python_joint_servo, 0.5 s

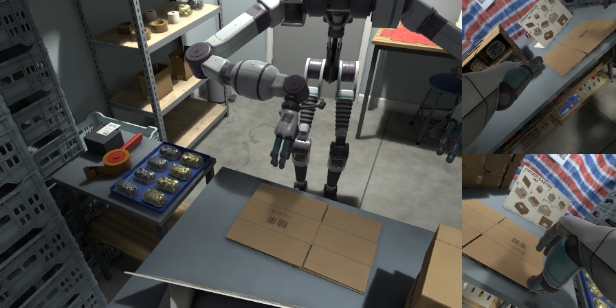R joints 88 43 -81 119 14 -85 85, 729 -104 142, 27 -5 -96, 95 -15 28, 59, tips 22 17 153, 30 97 155, 6 97 155. L joints 34 60 3 119 65 -73 2, 634 415 223, 7 2 -100, -92 40 -6, 36, tips 75 -127 92, 37 -177 120, 6 -189 126. Torso joints 450. Base. Camera 1673 34 913, -74 -26 -62, -29 96 -5
right.servo_j([1.543, 0.750, -1.418, 2.075, 0.251, -1.491, 1.488])
right.gripper.move(0.059)
right.move_thumb(0.022, 0.017, 0.153)
right.move_index(0.030, 0.097, 0.155)
right.move_middle(0.006, 0.097, 0.155)
left.servo_j([0.598, 1.051, 0.051, 2.082, 1.128, -1.282, 0.027])
left.gripper.move(0.036)
left.move_thumb(0.075, -0.127, 0.092)
left.move_index(0.037, -0.177, 0.120)
left.move_middle(0.006, -0.189, 0.126)
torso.move(0.450)
base.move(0.000, 0.000, 0.000)

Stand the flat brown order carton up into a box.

right.servo_j([1.471, 0.775, -1.456, 2.011, 0.101, -1.404, 1.558])
right.gripper.move(0.055)
right.move_thumb(0.022, 0.019, 0.153)
right.move_index(0.030, 0.096, 0.154)
right.move_middle(0.006, 0.096, 0.154)
left.servo_j([0.869, 0.834, -0.274, 1.884, 1.041, -1.219, -0.203])
left.move_thumb(0.075, -0.128, 0.092)
left.move_middle(0.006, -0.190, 0.126)
